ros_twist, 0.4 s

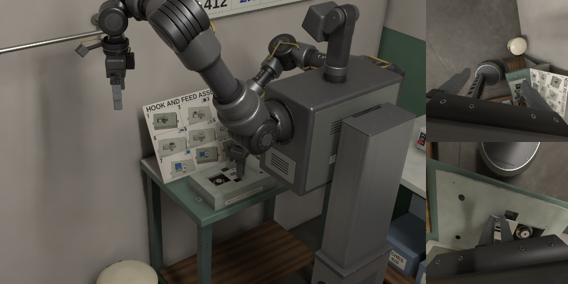R 423 0 66, 0 0 -100, -47 88 0, 14. L 344 495 547, 0 0 -100, 86 -51 0, 110. Base. Camera -824 1043 1169, 69 -51 -52, -58 -81 2

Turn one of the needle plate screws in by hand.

right_twist: {linear: {x: -0.001, y: 0.001, z: 0.000}, angular: {x: -0.01, y: 0.00, z: 2.09}}
right_gripper: {position: 0.014}
left_twist: {linear: {x: 0.000, y: 0.000, z: 0.000}, angular: {x: 0.00, y: 0.00, z: 0.00}}
left_gripper: {position: 0.110}
cmd_vel: {linear: {x: 0.000, y: 0.000}, angular: {z: 0.000}}
